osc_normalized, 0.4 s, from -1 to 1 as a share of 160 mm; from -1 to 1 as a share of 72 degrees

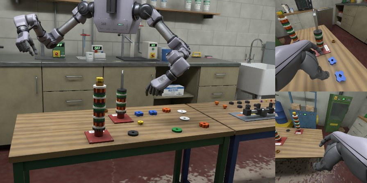R 483 -317 323, -18 42 -89, 95 31 -5, 40, tips 15 9 124, 24 84 126, 5 43 74, -11 40 66, -27 38 59. L 365 386 145, -37 -26 -89, -65 76 5, 41, tips 15 -8 124, 24 -84 126, 5 -43 74, -11 -40 66, -27 -37 59. Base. Camera 1703 708 493, -93 -29 -24, -31 95 6

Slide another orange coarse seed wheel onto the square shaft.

[0.000, 0.000, 0.000, 0.000, 0.000, 0.000, 0.18, 0.000, 0.000, 0.000, 0.000, 0.000, 0.000, 0.000, 0.000, 0.000, 0.000, 0.000, 0.000, 0.000, 0.000, 0.000, -0.474, 0.194, -0.278, -0.005, 0.000, -0.119, 0.15, 0.000, 0.000, 0.000, 0.000, 0.000, 0.000, 0.000, 0.000, 0.000, 0.000, 0.000, 0.000, 0.000, 0.000, 0.000, 0.000, 0.000, 0.000]
